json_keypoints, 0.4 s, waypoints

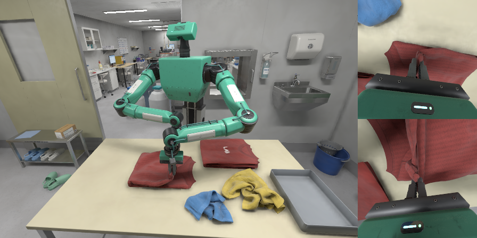R 413 101 84, 0 0 -100, 38 -92 0, 5. L 605 168 85, 1 -2 -100, 37 -93 2, 7. Base. Camera 1155 501 679, -81 -42 -42, -44 90 -4
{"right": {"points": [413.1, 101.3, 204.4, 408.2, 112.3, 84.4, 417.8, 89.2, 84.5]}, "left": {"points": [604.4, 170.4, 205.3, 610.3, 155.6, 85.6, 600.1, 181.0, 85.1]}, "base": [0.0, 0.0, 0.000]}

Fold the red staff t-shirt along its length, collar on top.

{"right": {"points": [400.7, 131.8, 196.7, 402.9, 126.9, 76.3, 411.4, 106.2, 79.4]}, "left": {"points": [592.3, 200.8, 197.6, 604.6, 171.4, 81.1, 594.4, 197.0, 76.9]}, "base": [-0.1, 0.1, 0.000]}
